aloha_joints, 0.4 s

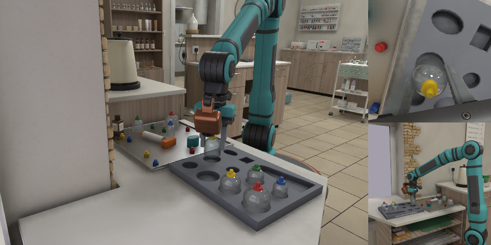R joints -37 2 116 0 62 -10, 516 348 790, 0 0 -100, -74 67 0, 48. Camera 903 1016 1096, -38 -87 -30, -92 40 2
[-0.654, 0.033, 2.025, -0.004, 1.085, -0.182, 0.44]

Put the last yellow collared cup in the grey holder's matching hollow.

[-0.656, 0.039, 2.031, -0.002, 1.070, -0.181, 0.35]
